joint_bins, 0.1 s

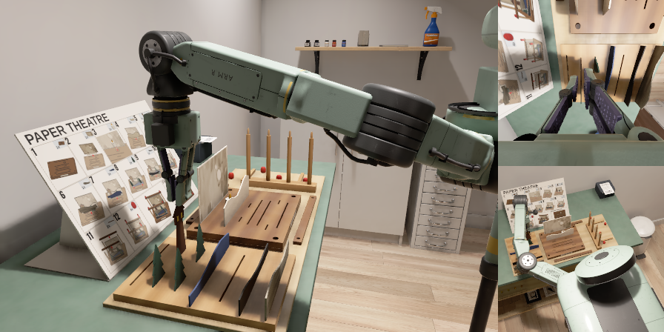R joints -61 108 82 73 74 103 74, 767 217 970, 0 0 -100, -100 0 0, 10. Torso joints 591. Base. Camera 466 799 1229, 26 -92 -31, -96 -27 0

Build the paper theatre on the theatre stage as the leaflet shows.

126 124 131 133 131 123 126 21 128 128 128 128
